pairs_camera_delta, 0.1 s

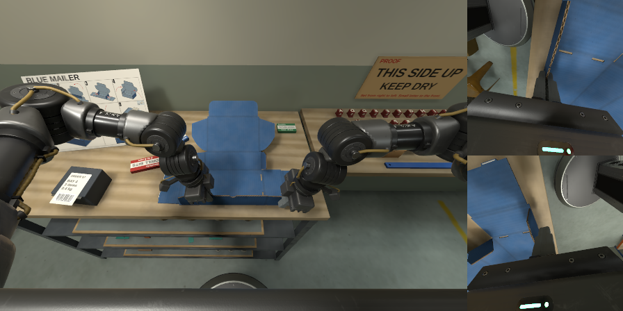R 155 152 609, -26 58 77, -1 80 -61, 0. L -80 136 632, 25 60 76, 0 -79 62, 2. Base. Head 0 52. Camera 646, 0 -62 -79

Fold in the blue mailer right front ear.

R: position x=+5 y=-7 z=+32 rotation rx=-0.5 ry=+0.0 rz=+0.0 | L: position x=+0 y=+0 z=+2 rotation rx=-0.1 ry=+0.4 rz=-0.3 grip=-2 | base forward=+0 left=+0 turn_left=+0.0
